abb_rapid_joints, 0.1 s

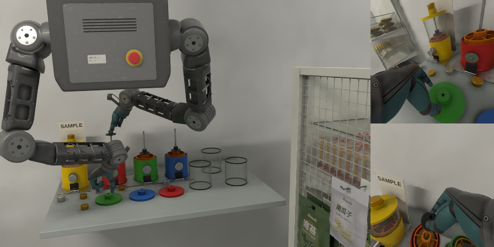R joints 24 13 -51 101 11 -65 59, 500 77 259, -2 41 -91, 100 8 1, 7, tips 15 30 124, 16 60 125, 7 44 63, -10 42 56. L joints -14 17 -55 101 -40 -90 131, 268 99 57, 24 -11 -97, -42 -91 0, 33, tips 15 -13 124, 15 -80 125, 6 -43 74, -10 -40 66. Torso joints 576. Base. Camera -1067 -79 572, 97 -12 -19, -13 -99 -3
T_ROB_R: MoveAbsJ [23.9,12.8,-50.6,100.9,11.1,-64.7,59.4], vmax, fine, tool0;
T_ROB_R: g_MoveTo 6.6;
T_ROB_R: Set_thumb [15.2,30.3,124.0];
T_ROB_R: Set_index [15.5,59.8,125.4];
T_ROB_R: Set_middle [6.8,44.0,63.2];
T_ROB_R: Set_ring [-10.0,42.3,56.0];
T_ROB_L: MoveAbsJ [-13.5,16.9,-55.3,101.0,-40.1,-90.2,131.0], vmax, fine, tool0;
T_ROB_L: g_MoveTo 33.5;
T_ROB_L: Set_thumb [15.1,-13.4,124.2];
T_ROB_L: Set_index [14.5,-80.4,125.3];
T_ROB_L: Set_middle [6.0,-43.4,73.9];
T_ROB_L: Set_ring [-9.9,-40.1,65.7];
Set_torso [575.5];
Set_base [0.0,0.0,0.0];

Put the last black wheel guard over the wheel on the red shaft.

T_ROB_R: MoveAbsJ [23.6,12.8,-50.7,100.2,10.8,-63.8,59.4], vmax, fine, tool0;
T_ROB_R: g_MoveTo 0.0;
T_ROB_R: Set_thumb [17.3,49.6,118.0];
T_ROB_R: Set_index [19.1,40.5,118.1];
T_ROB_R: Set_middle [6.7,44.0,63.1];
T_ROB_R: Set_ring [-10.0,41.9,56.7];
T_ROB_L: g_MoveTo 33.6;
T_ROB_L: Set_thumb [14.5,-13.4,124.2];
T_ROB_L: Set_index [14.5,-80.6,125.3];
T_ROB_L: Set_middle [5.8,-43.5,73.7];
T_ROB_L: Set_ring [-9.9,-40.1,65.4];
Set_base [0.1,0.0,0.0];
